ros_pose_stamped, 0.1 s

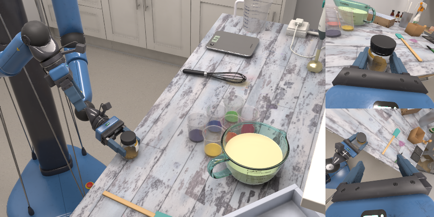R 538 169 288, 38 32 -87, 92 -6 39, 94. L 533 300 42, 84 50 -20, 51 -86 1, 60. Camera 1477 126 1020, -72 23 -65, 33 94 -4
right_pose: {position: {x: 0.5382, y: 0.1685, z: 0.2879}, orientation: {x: 0.680, y: 0.686, z: 0.258, w: 0.024}}
right_gripper: {position: 0.0940}
left_pose: {position: {x: 0.5332, y: 0.3004, z: 0.0421}, orientation: {x: -0.747, y: -0.207, z: -0.609, w: 0.165}}
left_gripper: {position: 0.0596}

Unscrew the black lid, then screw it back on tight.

right_pose: {position: {x: 0.5382, y: 0.1685, z: 0.2878}, orientation: {x: 0.680, y: 0.686, z: 0.258, w: 0.024}}
left_pose: {position: {x: 0.5331, y: 0.3005, z: 0.0419}, orientation: {x: -0.747, y: -0.207, z: -0.610, w: 0.165}}
left_gripper: {position: 0.0204}
